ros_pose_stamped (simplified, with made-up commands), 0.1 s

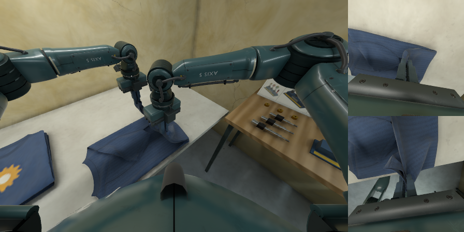R 376 37 960, -3 3 -100, 65 -76 -5, 6. L 547 174 961, -3 3 -100, 65 -76 -4, 4. Base. Head 0 46. Camera 111 -1 1305, 70 0 -72, 0 -100 0
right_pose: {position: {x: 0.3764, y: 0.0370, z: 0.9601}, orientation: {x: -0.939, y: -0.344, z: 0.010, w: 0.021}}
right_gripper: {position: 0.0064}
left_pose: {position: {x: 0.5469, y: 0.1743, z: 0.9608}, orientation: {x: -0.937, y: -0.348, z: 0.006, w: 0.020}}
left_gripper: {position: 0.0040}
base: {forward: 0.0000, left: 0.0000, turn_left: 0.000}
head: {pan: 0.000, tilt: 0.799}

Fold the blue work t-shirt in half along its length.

right_pose: {position: {x: 0.3755, y: 0.0378, z: 0.9605}, orientation: {x: -0.939, y: -0.344, z: 0.009, w: 0.020}}
right_gripper: {position: 0.0075}
left_pose: {position: {x: 0.5464, y: 0.1752, z: 0.9613}, orientation: {x: -0.937, y: -0.348, z: 0.005, w: 0.019}}
left_gripper: {position: 0.0012}
base: {forward: -0.0215, left: 0.0261, turn_left: 0.000}
head: {pan: 0.001, tilt: 0.797}
